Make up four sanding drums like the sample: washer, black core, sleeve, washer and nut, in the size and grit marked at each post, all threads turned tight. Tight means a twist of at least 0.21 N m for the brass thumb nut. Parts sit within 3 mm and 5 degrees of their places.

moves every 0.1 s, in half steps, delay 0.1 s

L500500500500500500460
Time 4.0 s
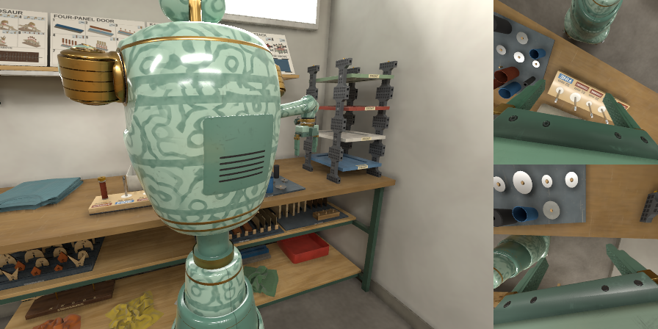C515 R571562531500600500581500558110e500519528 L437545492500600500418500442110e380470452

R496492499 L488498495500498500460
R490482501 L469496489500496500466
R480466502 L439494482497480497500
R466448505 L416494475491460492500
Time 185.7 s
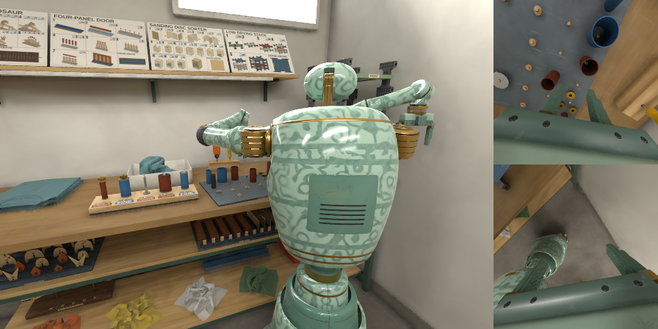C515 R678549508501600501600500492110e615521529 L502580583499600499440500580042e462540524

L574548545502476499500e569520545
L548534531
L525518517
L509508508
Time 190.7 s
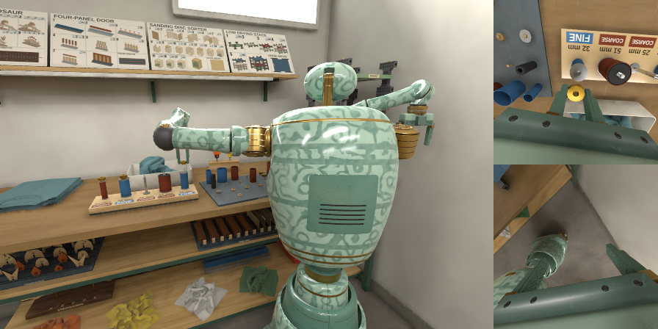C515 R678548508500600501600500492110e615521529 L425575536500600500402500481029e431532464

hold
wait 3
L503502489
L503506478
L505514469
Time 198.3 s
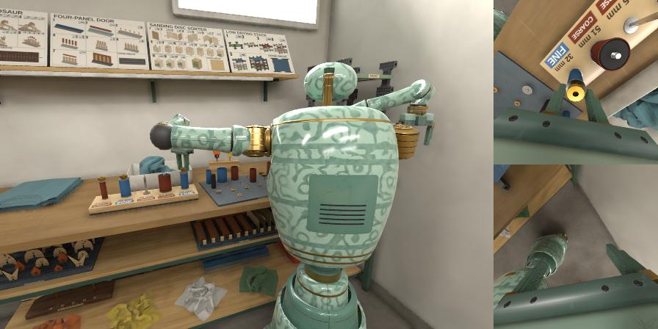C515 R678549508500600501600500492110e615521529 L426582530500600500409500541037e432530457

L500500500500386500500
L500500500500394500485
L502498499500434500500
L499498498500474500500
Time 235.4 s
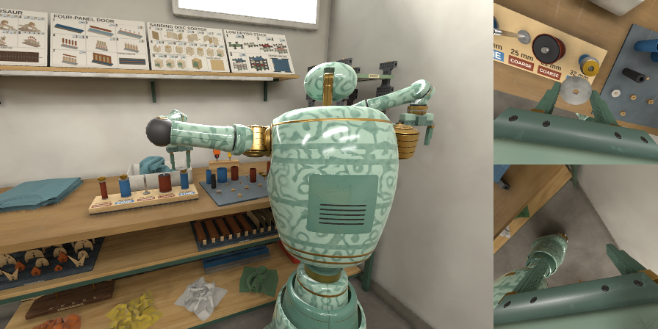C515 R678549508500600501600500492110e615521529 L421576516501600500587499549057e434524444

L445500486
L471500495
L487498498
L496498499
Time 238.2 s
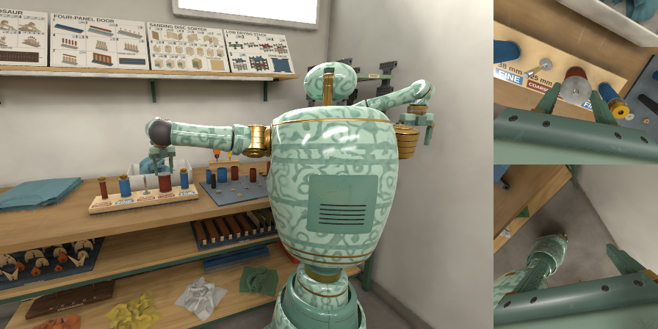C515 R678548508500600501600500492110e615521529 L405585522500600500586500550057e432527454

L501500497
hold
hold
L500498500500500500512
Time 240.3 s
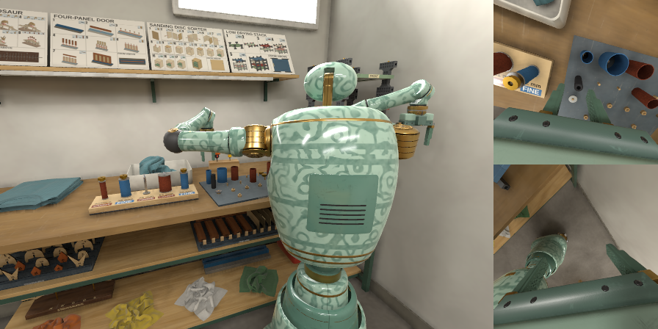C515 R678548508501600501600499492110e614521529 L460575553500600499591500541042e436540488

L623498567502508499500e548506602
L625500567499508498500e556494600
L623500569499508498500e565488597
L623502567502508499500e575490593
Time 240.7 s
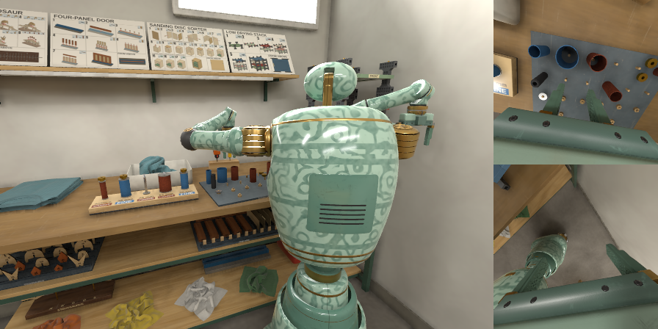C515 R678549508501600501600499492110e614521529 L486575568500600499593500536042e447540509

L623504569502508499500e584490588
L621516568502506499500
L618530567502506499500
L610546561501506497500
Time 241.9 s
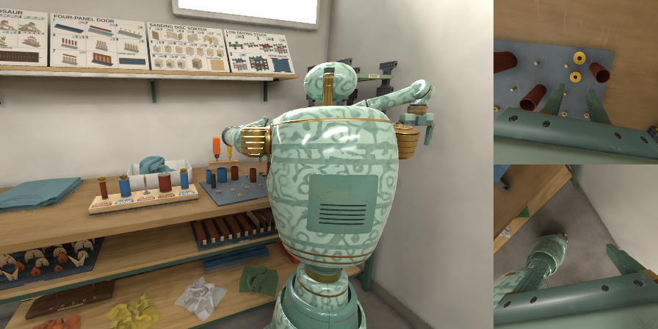C515 R678549508500600501600500492110e615521529 L528588592500600500596500529042e483542536

hold
hold
L500522500
L500548500
L499574498
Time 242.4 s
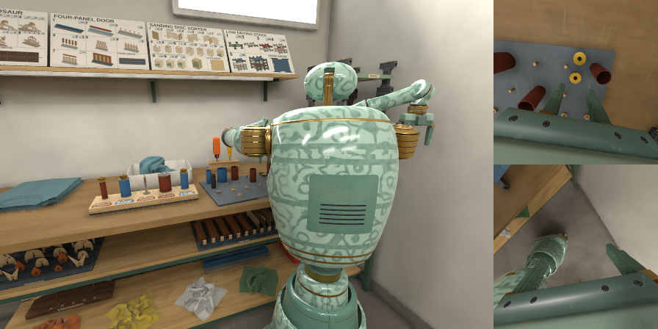C515 R678549508500600501600500492110e615521529 L528593592500600500596500529042e483545536

L499582498
L499572498
L500552500
L500530500
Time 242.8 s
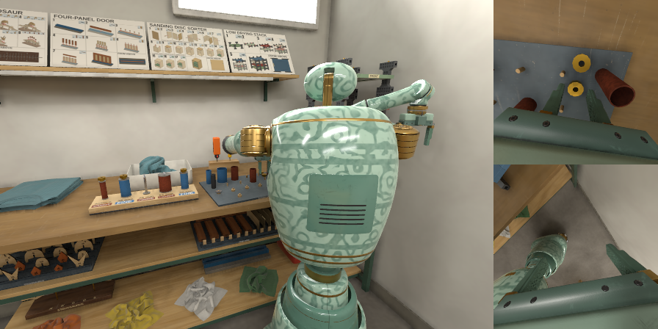C515 R678549508500600501600500492110e615521529 L528608592500600500596500529042e484553534

L499514498501500502481
L499504498
hold
hold
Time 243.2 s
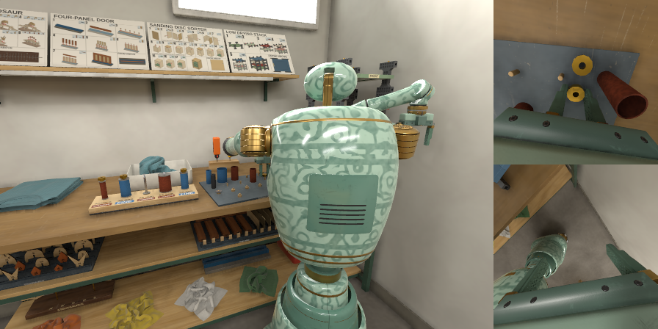C515 R678549508500600501600500492110e615521529 L528610592500600500596500529030e484554534

L500496500
L499478498
L499454498502500499490
L500418500
L497390499499498498500
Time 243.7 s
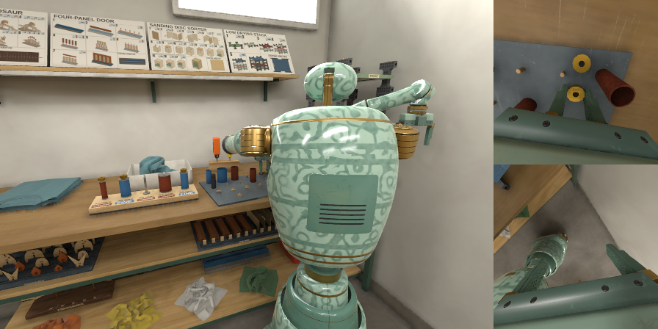C515 R678549508500600501600500492110e615521529 L528601592500600501596500529030e483549535

L484384490497490499500
L464400480498480501500
L429428464500454500500
L402452450500426500500
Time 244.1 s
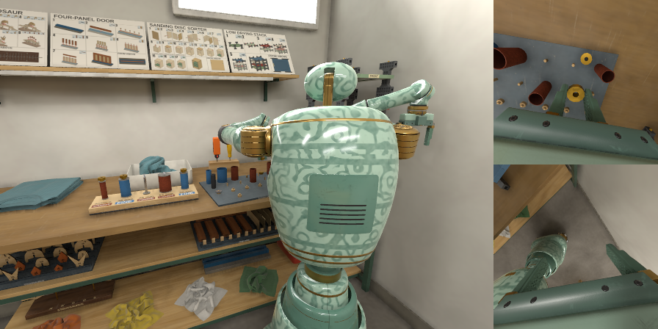C515 R678549508500600501600500492110e615521529 L521581589500600501589500545030e475538533

L387470442497410499500
L386478440497404499500
L386486440498402501500
L384492441498400501500
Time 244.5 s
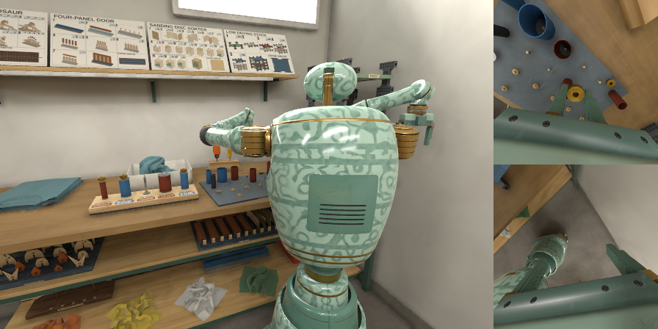C515 R678549508500600501600500492110e615521529 L498576577500600501543499590030e456539519

L384496441498400501500e425498419
L384498441498402501500e432494415
L384498441498402501500
L383500439498402501500
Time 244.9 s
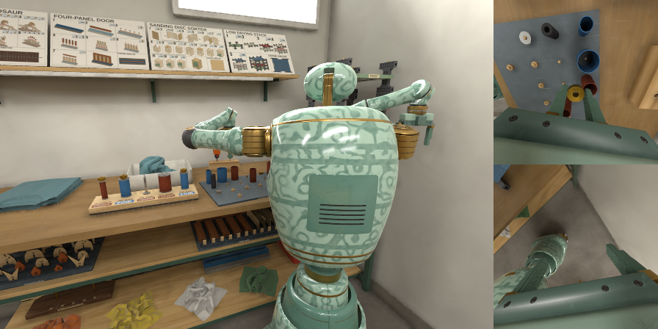C515 R678548508500600501600500492110e615521529 L474575565500600501473500596030e442539502

L383500439498402501500
L384500441500402500500
L387498442500402500500
L387498442500404500500
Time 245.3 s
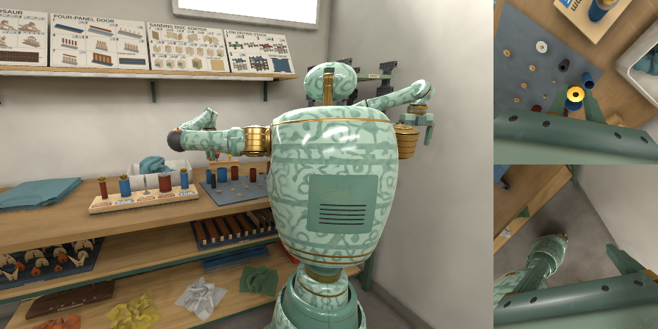C515 R678548508500600501600500492110e615521529 L450576552501600500417500556030e434537483

L387498442501404502500
L386498440499404503500
L386496440500404500500
L384498441500406500500
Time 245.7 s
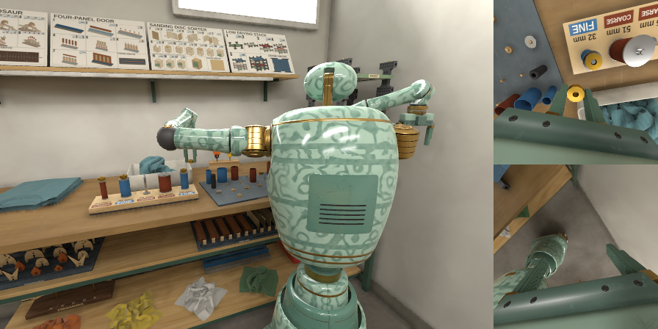C515 R678549508500600501600500492110e615521529 L426575540500600500401500489030e432532468

L388498442500424500500
L397498447501448502500
L422498460499472503500
L451500474
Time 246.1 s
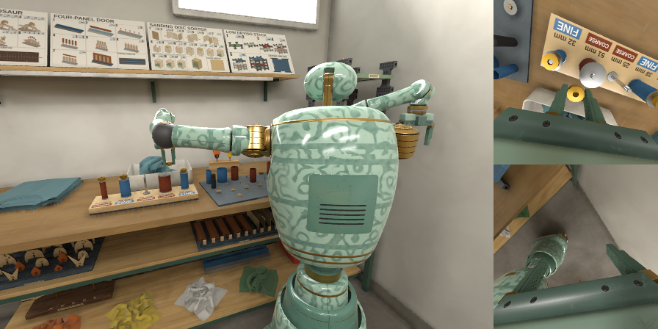C515 R678548508500600501600500492110e615521529 L406575529501600500414501450030e431529462

L477500487
L490498495
L495498497
hold
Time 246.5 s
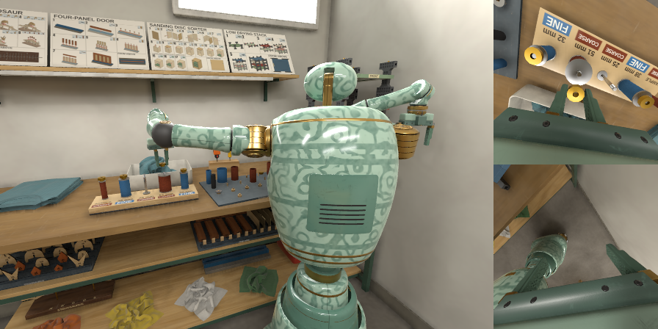C515 R678548508500600501600500492110e615521529 L402575527500600499414500449030e432529462

hold
hold
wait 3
L507502489
L514506479
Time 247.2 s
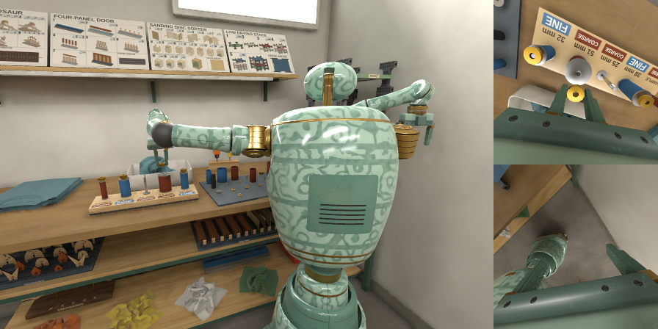C515 R678549508501600501600500492110e615521529 L402576527500600499414500450030e432529461

L516512472502500499500
L514518472e501502466
L509518482
L504514494
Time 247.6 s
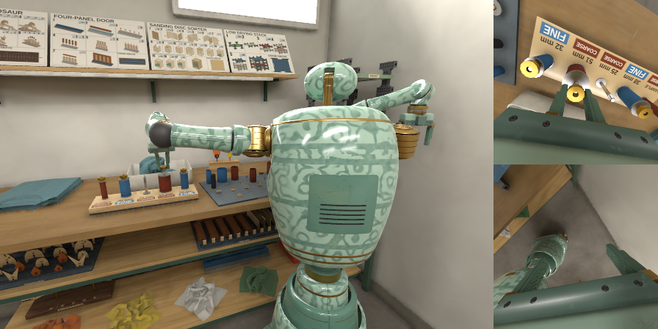C515 R678548508500600501600500492110e615521529 L405579522500600500414500450030e432529454

L500514500
L500512500
L499508498
L500506500
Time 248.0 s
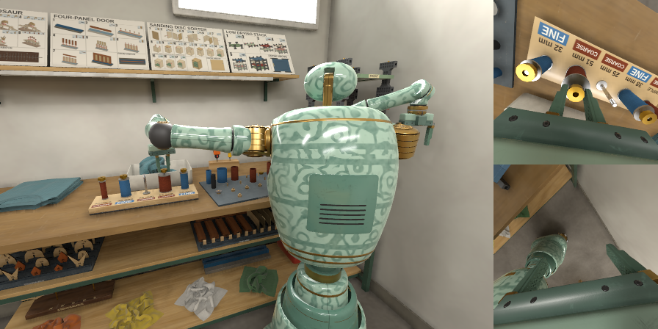C515 R678548508500600501600500492110e615521529 L405582522500600500414500450030e432529454

hold
hold
L500502500500548500500
L500502500500598500500
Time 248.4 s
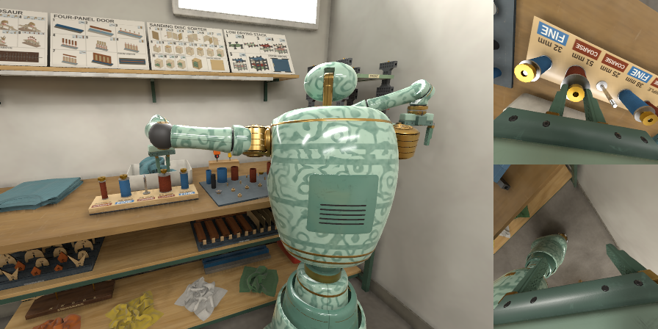C515 R678548508500600501600500492110e615521529 L405582522500600500408500460030e432529454

L500502500498620501500
L500502500498622501500e501496502
L500502500500622500500
L500502500500624500500
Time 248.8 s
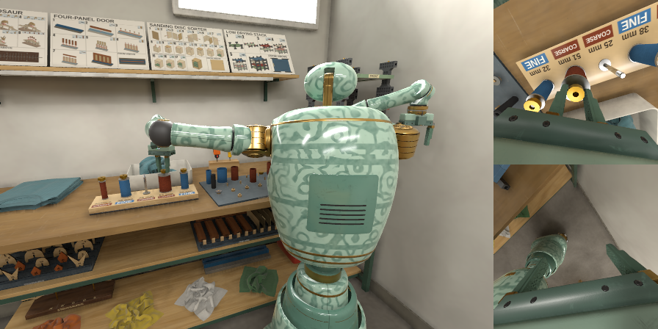C515 R678549508500600501600500492110e615521529 L405582522500600500410500544030e432527454

L500500500500624500500
L500500500500624500500e499494504
L500500500498622501500
L500500500498620501500
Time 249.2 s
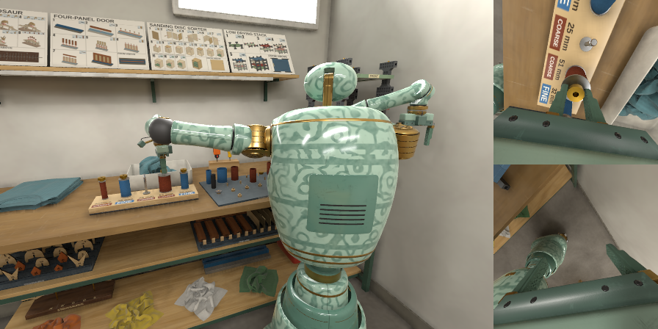C515 R678548508500600501600500492110e615521529 L405582522500600500478500597030e432525454

L500500500500622500500
L501500502499622498500e501496502
L501500502498622501500
L501500502500622500500
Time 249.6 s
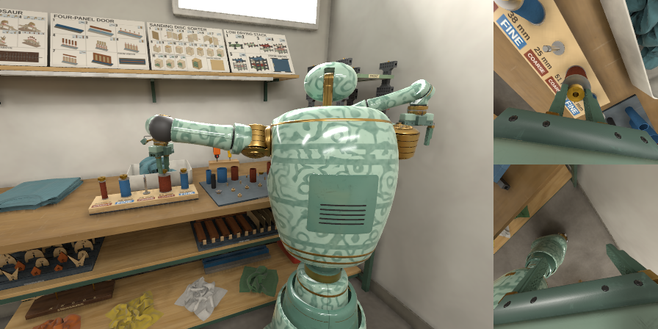C515 R678548508501600501600500492110e615521529 L405582522500600499561500580030e433523455

L501500502500622500500
L501500502500622500500e501496502
L501500502500622500500
L501500502500622500500
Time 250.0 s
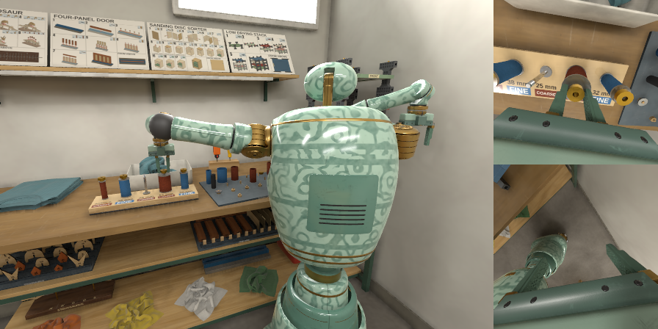C515 R678548508500600501600500492110e614521529 L405582522500600500600500504030e433521455

L501500502498622501500e501494502
L501500502498622501500
L501500502499622498500
L501500502499622498500
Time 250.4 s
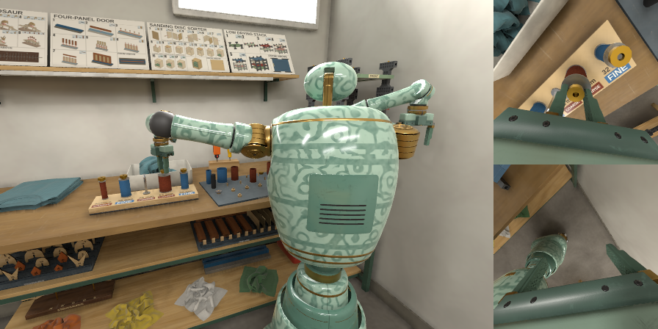C515 R678548508500600501600500492110e615521529 L405582522500600499567500425030e433519455

L501500502499622498500e501498502
L501498502500622500500
L501498502500620500500
L501498502498614501500
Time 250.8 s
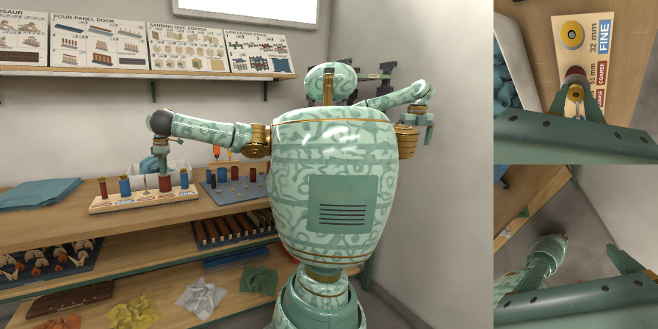C515 R678548508501600501600500492110e615521529 L405583522500600500485500401030e434518455

L501498502498572501500
L501498502500528500500
hold
L501498502500500500500
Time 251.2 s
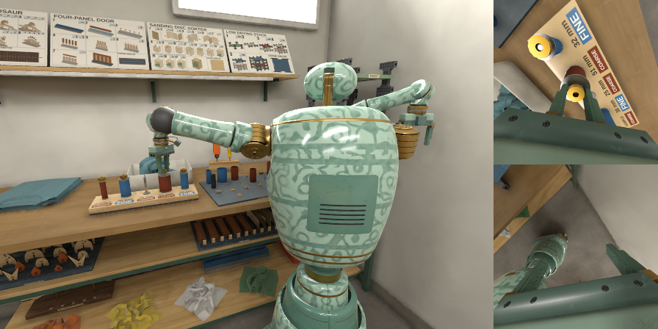C515 R678548508501600501600500492110e615521529 L405583522500600500454500411030e434517456

Le497510499
hold
hold
L500498500500500500500
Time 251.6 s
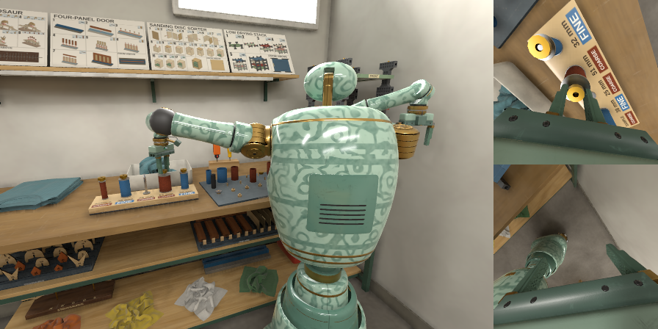C515 R678548508500600501600500492110e615521529 L405583522500600499454499411030e434518455

hold
hold
hold
L500498500500500500500
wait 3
L500498500500500500510
L500500500500500500508
hold
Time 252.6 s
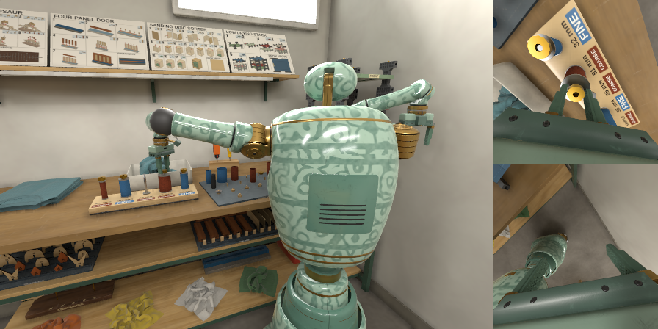C515 R678548508500600501600500492110e615521529 L405582522500600500453500412038e434518456

hold
hold
L500496500500470500500
L500494500502424499500
L500494500503396501500
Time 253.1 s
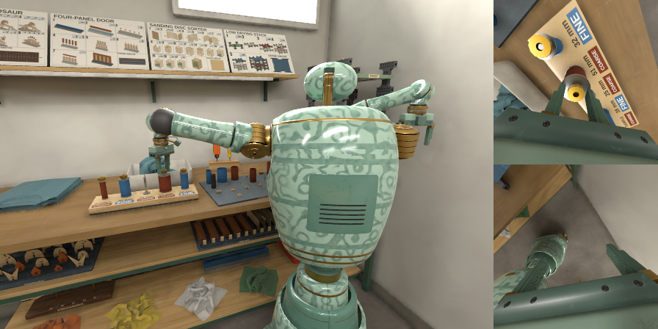C515 R678548508500600501600500492110e615521529 L405582522500600499467499406038e434518456

L500496500501388502500e497510499
L500498500500386500500
L502500499502386499500
L502500499502386499500
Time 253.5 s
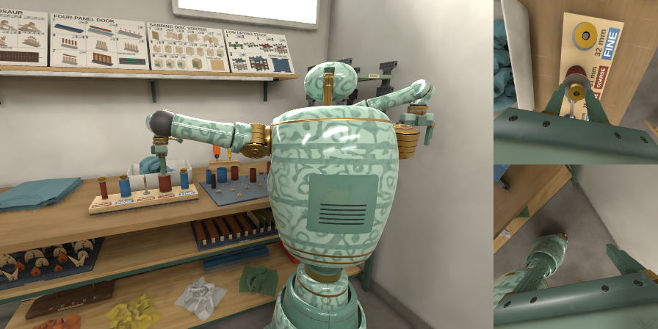C515 R678548508500600501600500492110e615521529 L405582522500600499546499411038e433519455

L502498499500386500500e498510501
L499498498500386500500
L499500498501386502500
L499500498501386502500
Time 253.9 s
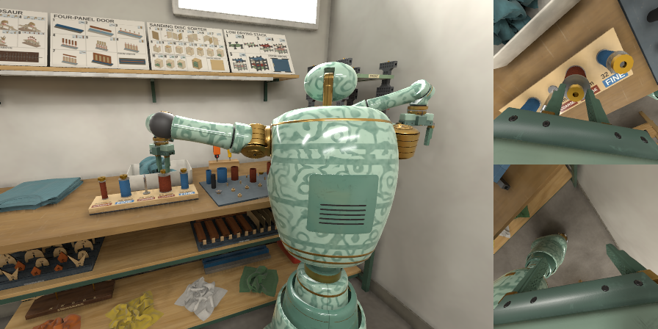C515 R678549508500600501600500492110e615521529 L405582522500600499596499473038e433521455

L500498500501386502500e497514499
L500498500502386499500
L502500499502386499500
L501500497500388500500
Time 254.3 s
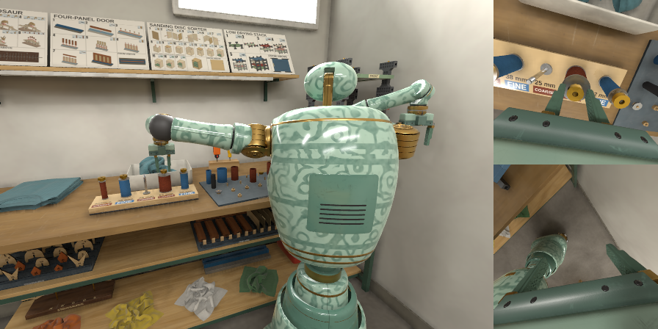C515 R678548508500600501600500492110e615521529 L405582522501600500585500553038e433523455

L499500498500388500500
L500500500500386500500e498512501
L500500500501386502500
L500498500501386502500
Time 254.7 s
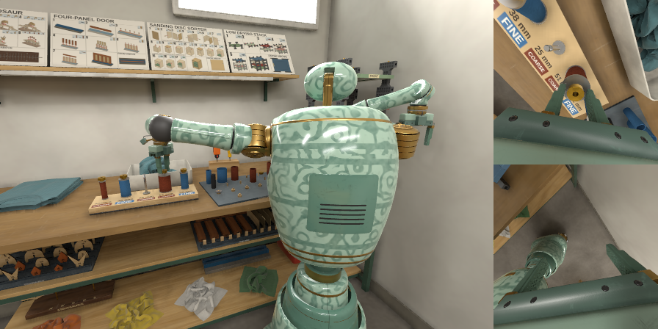C515 R678549508500600501600500492110e615521529 L405582522501600500519500598038e432525455

L501498497500388500500
L501500497500386500500e498512501
L500500500500386500500
L500500500500386500500
